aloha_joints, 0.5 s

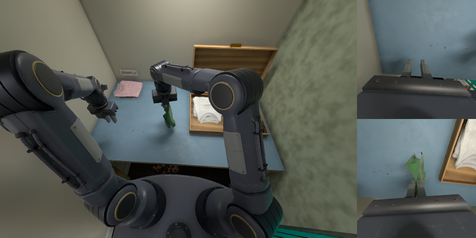R joints -40 56 -1 68 -16 70 32, 483 109 166, 0 -2 -100, 24 -97 2, 3. L joints -17 22 -47 105 -3 51 -24, 400 383 142, 0 0 -100, 3 -100 0, 22. Torso joints 466. Base. Head 5 55. Camera 45 8 708, 57 5 -82, 9 -100 0
[-0.289, 0.381, -0.826, 1.826, -0.046, 0.882, -0.422, 0.20, -0.691, 0.974, -0.020, 1.181, -0.285, 1.230, 0.565, 0.03, 0.466, 0.000, 0.000, 0.000, 0.088, 0.961]

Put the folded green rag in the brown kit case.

[-0.288, 0.381, -0.826, 1.826, -0.046, 0.881, -0.423, 0.20, -0.678, 0.921, -0.024, 1.137, -0.268, 1.315, 0.558, 0.02, 0.466, 0.000, 0.000, 0.000, 0.086, 0.961]
